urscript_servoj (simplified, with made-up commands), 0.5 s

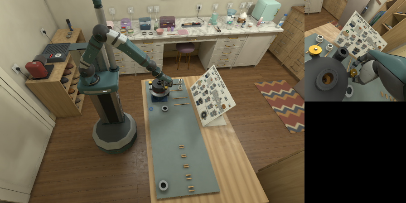R joints -78 28 104 11 0, 172 583 1070, 0 0 -100, 21 98 0, 3, tips 2 35 123, 24 61 125, 6 44 70. Torso joints 720. Base. Camera 985 396 1921, -62 6 -78, 10 99 0
servoj([-1.3557, 0.4814, 1.8189, 0.1979, 0.0003])
rq_move(248)
set_thumb([0.002, 0.035, 0.123])
set_index([0.024, 0.061, 0.125])
set_middle([0.006, 0.044, 0.070])
set_torso([0.720])
set_base([0.000, 0.000, 0.0000])

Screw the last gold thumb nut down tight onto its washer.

servoj([-1.3535, 0.4801, 1.8194, 0.1993, 0.0005])
rq_move(253)
set_thumb([0.018, 0.038, 0.122])
set_index([0.016, 0.059, 0.123])
set_middle([0.006, 0.044, 0.071])
set_base([0.000, 0.000, -0.0004])
